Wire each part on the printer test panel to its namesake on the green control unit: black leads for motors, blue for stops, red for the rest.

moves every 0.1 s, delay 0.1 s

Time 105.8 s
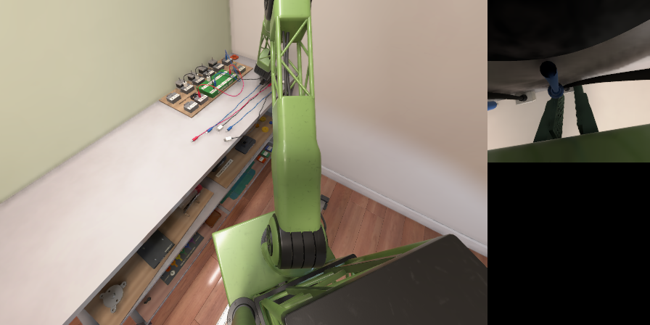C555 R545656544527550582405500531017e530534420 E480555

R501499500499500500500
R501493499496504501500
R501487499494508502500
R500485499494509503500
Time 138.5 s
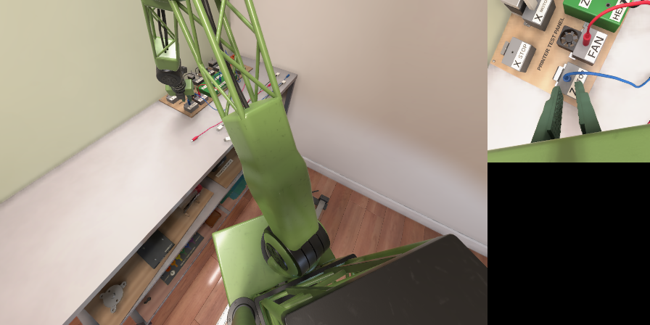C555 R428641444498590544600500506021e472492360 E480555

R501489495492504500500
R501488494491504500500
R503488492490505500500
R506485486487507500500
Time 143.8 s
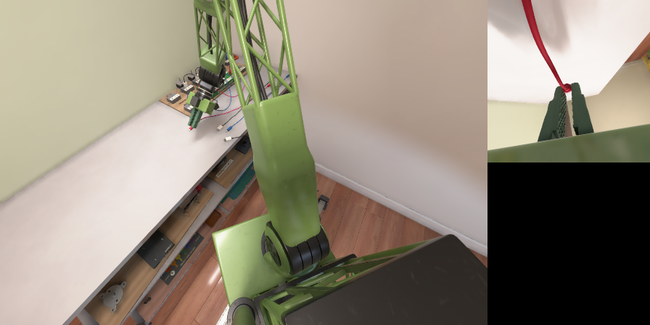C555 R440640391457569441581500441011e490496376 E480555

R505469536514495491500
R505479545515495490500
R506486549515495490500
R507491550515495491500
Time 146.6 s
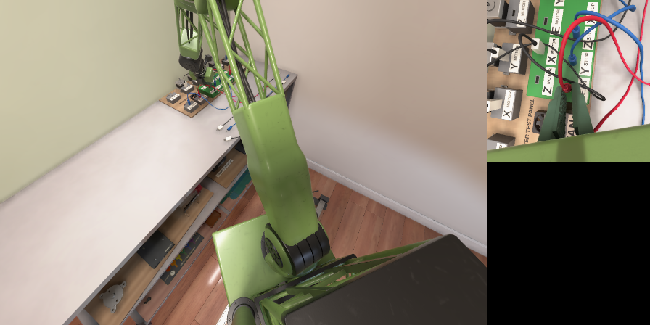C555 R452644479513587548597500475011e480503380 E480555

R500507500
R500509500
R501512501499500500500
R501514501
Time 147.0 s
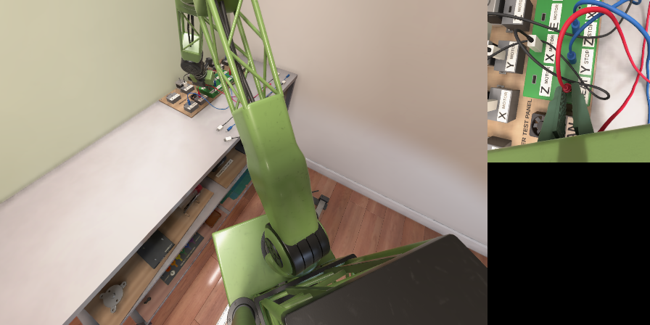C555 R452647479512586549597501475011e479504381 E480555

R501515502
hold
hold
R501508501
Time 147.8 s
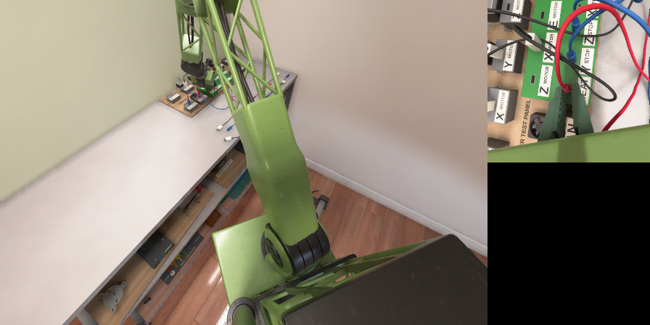C555 R452648479512586549597500475011e479505382 E480555

R501501500500500500510
hold
hold
hold
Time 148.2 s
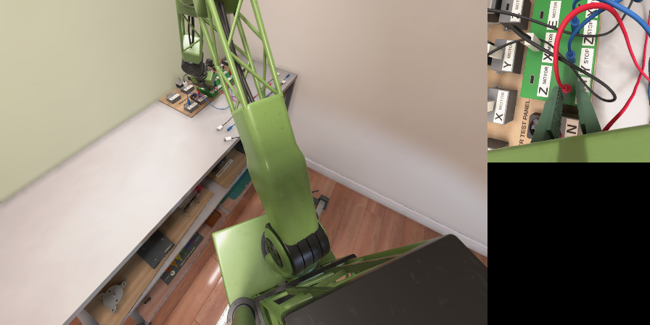C555 R452648479512586549597501475021e479505382 E480555

R499494497
R498484493
R497479491498497500500
R498483493496493501500
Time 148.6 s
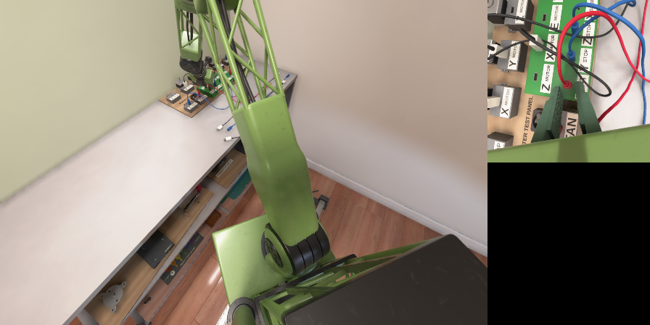C555 R452644477512586549597500476021e480503380 E480555

R499487497494490501500
R500487497494489501500
R500487497494489501500
R501485498493489500500
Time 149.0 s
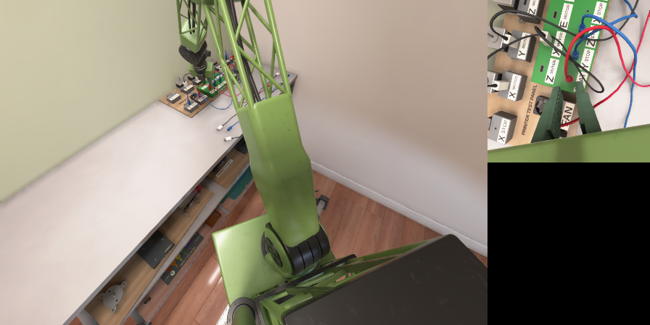C555 R451637475504590543600500490021e484498376 E480555

R503485498493489500500
R505486498493488500500
R510485499492487500500
R513486500491485499500
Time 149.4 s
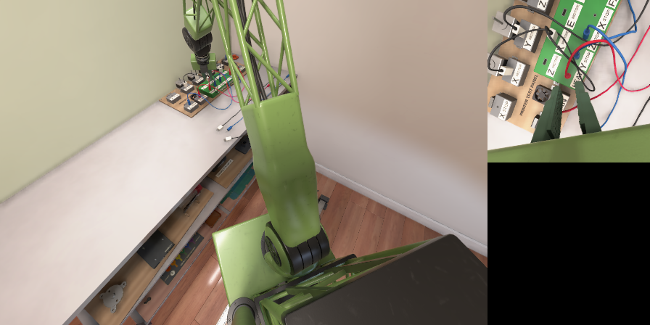C555 R453631474497594533600500508021e490495374 E480555

R517488501491484498500
R520491502491484498500
R522494503491484497500
R523495503491484497500
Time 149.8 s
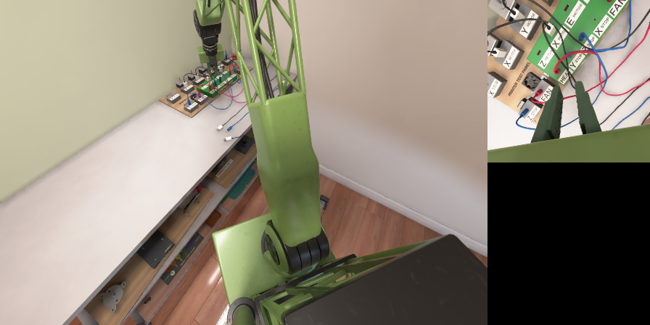C555 R461626475494598519595500531021e496494376 E480555

R523495504492484496500
R524496504492484495500
R523498504492484495500
R524499505492484495500
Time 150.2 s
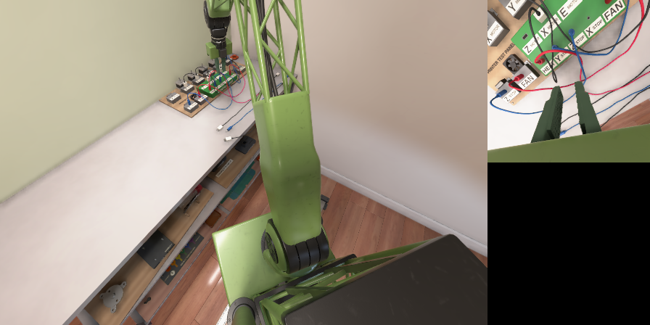C555 R471624476497600505585500553021e502496380 E480555

R524499504492484494500
R524498504493484493500
R524499505494484493500
R524500505494484492500
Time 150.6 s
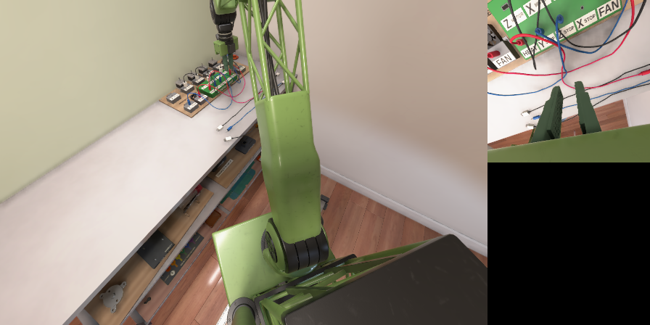C555 R482623478506600494569500573021e504500386 E480555

R524500505494484492500
R524500505495484492500
R525500506496484491500
R525501506496484491500
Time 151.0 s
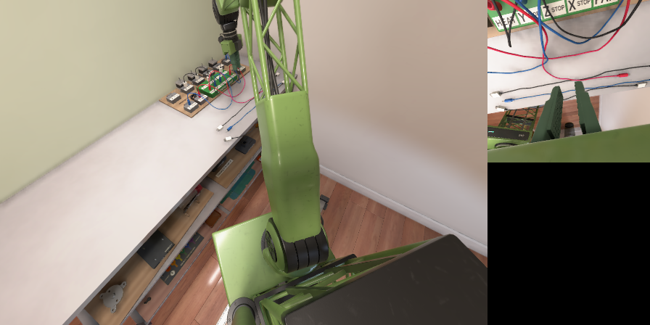C555 R493623480520597489549500587021e505503390 E480555

R525501506496484491500
R525500506497484491500
R523501506498484490500
R524502506498484490500
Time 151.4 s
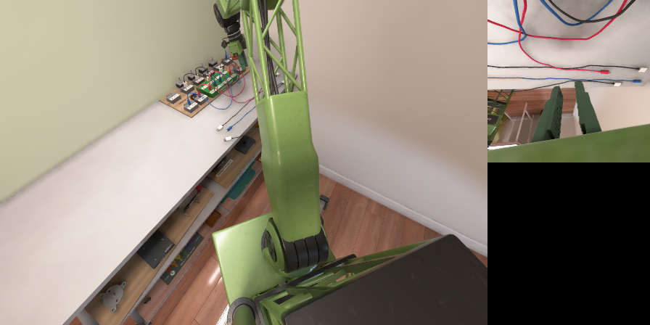C555 R504623483535593491526500597021e506505392 E480555

R524503506498484490500
R524503506499484490500
R523503507500484490500
R523504507501484491500
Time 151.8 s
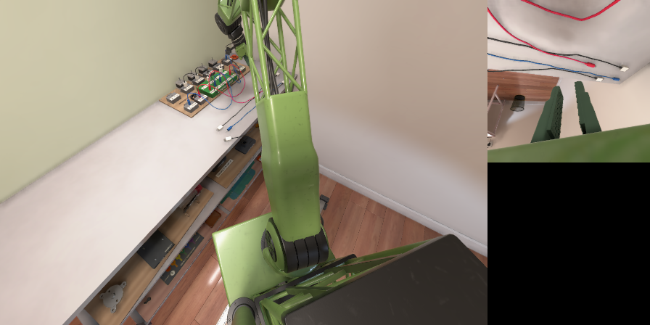C555 R514625486550587499501500600021e506506393 E480555

R523506507501484491500
R522507506502484490500
R521510507503484490500
R519511506503484491500
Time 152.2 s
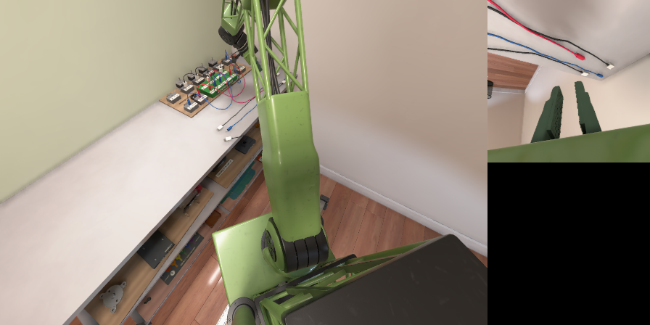C555 R524628489560578514477500597021e507505392 E480555

R517515506503484491500
R514518505504484491500
R510520504505484491500
R506521503505484492500
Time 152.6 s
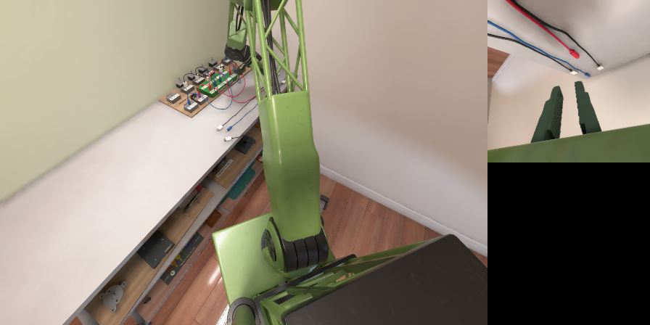C555 R531635491565569534454500589021e508506393 E480555

R503521503505484492500
R501520503506484492500
R499516502506485493500
R499512502506486494500
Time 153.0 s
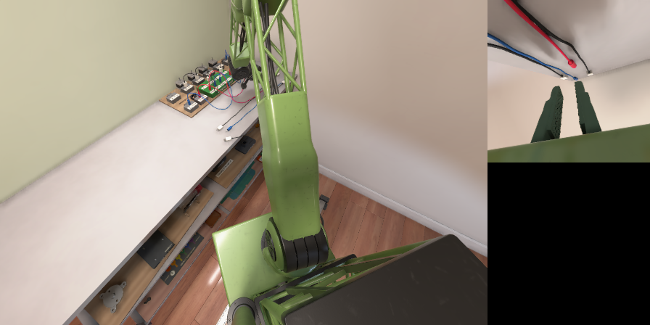C555 R532644492561557554434500575021e507509397 E480555

R499508501505488495500
R499506501503492497500
R499503501502496499500
hold
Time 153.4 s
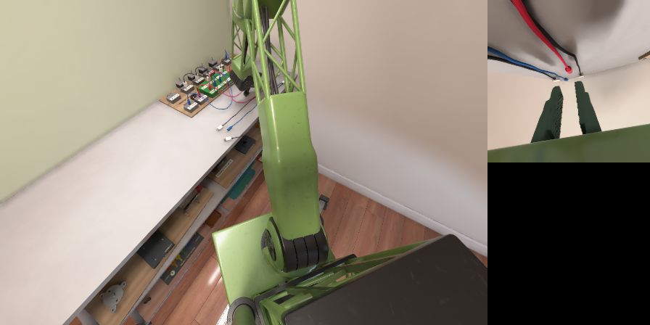C555 R532647493556550566423500564021e508512400 E480555

R500500500
hold
hold
R503502504
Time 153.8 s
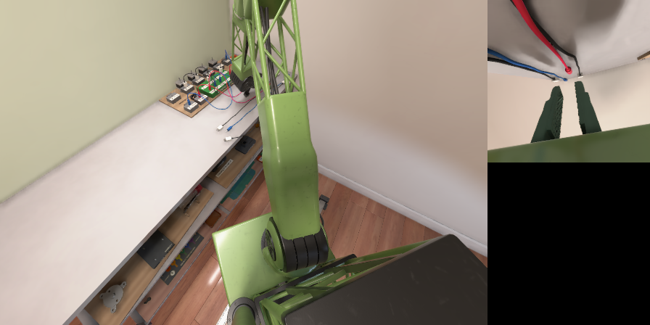C555 R532647493555550567423499564021e508512400 E480555

R509505510
R512507513
R513507514499500499500
R513507514
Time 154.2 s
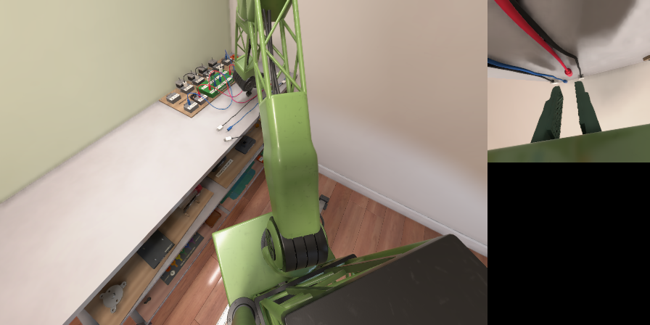C555 R536649497555550567423500564021e510514402 E480555

R512509514
R509509511
R507511508
R504509504
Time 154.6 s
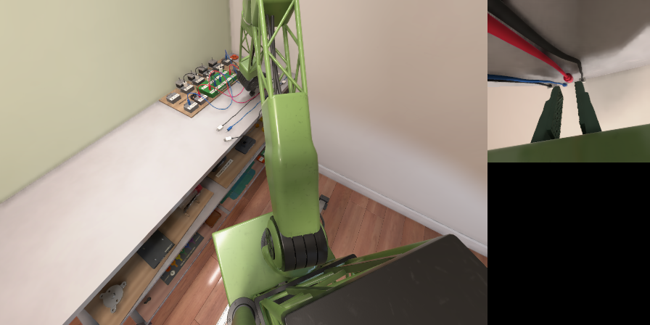C555 R541653503556550566423501564021e513519407 E480555

R502505501
R500502500
R500504500
hold
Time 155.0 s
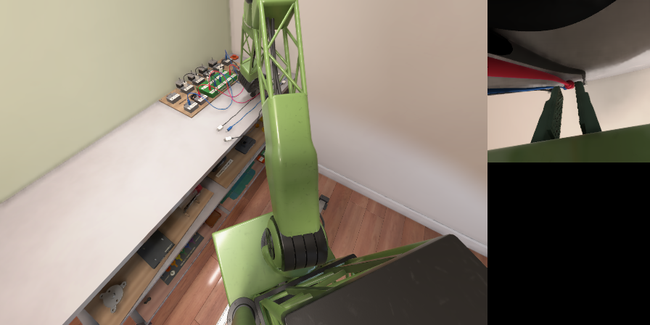C555 R541655503556550566423501564021e514521409 E480555

hold
R500500500500500500479
hold
hold
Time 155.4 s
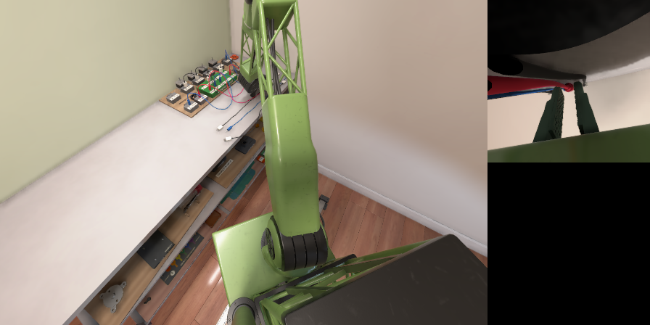C555 R541656503556550566423501564014e514522409 E480555

hold
hold
hold
R500499500499501501500
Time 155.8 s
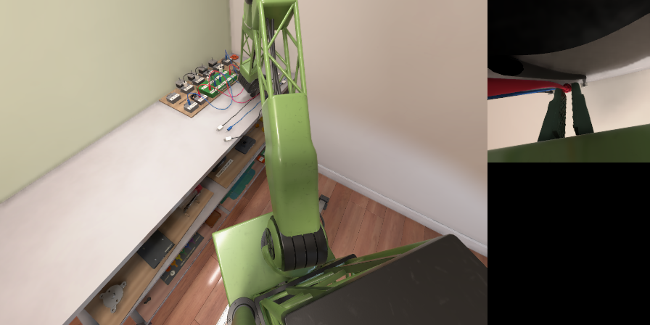C555 R541656503556550566423501564011e514522409 E480555

R500493499496503504500
R500485499492505507500
R499480499491506509500
R498480500490506509500
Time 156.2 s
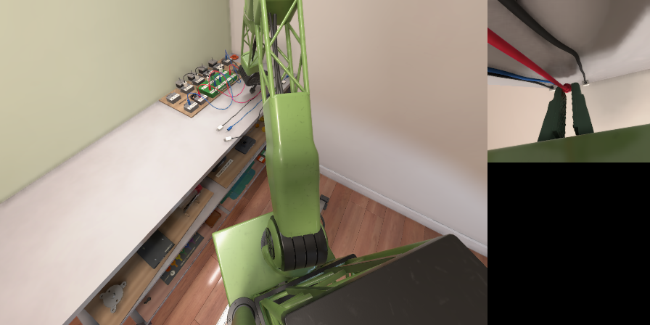C555 R541652503555559559427501568011e515518406 E480555

R496480502490506509500
R493482504492506509500
R491483506492506509500
R489486508492507509500
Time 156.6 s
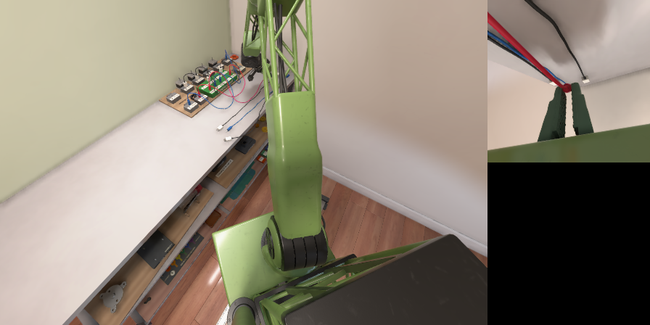C555 R539643504551573545433500574011e517511400 E480555

R485489511492507510500
R482492512492506510500
R481493514492507511500
R478495516491508513500
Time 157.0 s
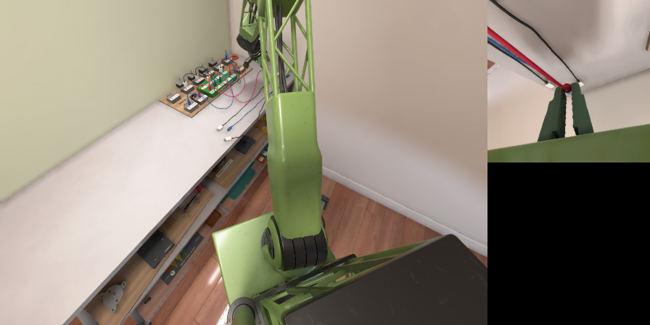C555 R532638509543585531441501581011e517511401 E480555

R476497518491508514500
R474498518491508515500
R473499519492508515500
R473500520492509516500
